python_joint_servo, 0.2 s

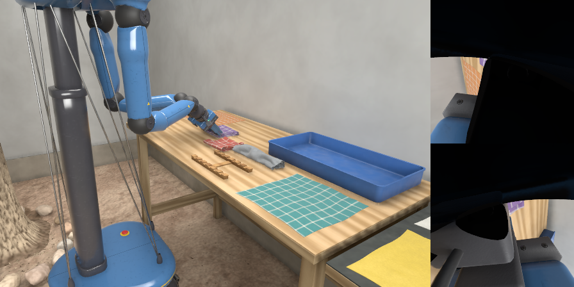R joints -26 -5 104 -21 -59 -55, 531 -70 24, 71 1 -71, 70 -8 71, 3. L joints -31 -1 99 -23 -58 -59, 540 28 24, 72 -4 -70, -69 6 -72, 4. Torso joints 670. Base. Camera -301 -1316 478, 52 79 -32, 84 -54 1
right.servo_j([-0.460, -0.083, 1.807, -0.373, -1.022, -0.955])
right.gripper.move(0.003)
left.servo_j([-0.539, -0.019, 1.733, -0.406, -1.012, -1.021])
left.gripper.move(0.004)
torso.move(0.670)
base.move(0.000, 0.000, 0.000)

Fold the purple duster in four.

right.servo_j([-0.457, -0.080, 1.811, -0.369, -1.028, -0.961])
right.gripper.move(0.009)
left.servo_j([-0.537, -0.014, 1.733, -0.403, -1.016, -1.026])
left.gripper.move(0.012)
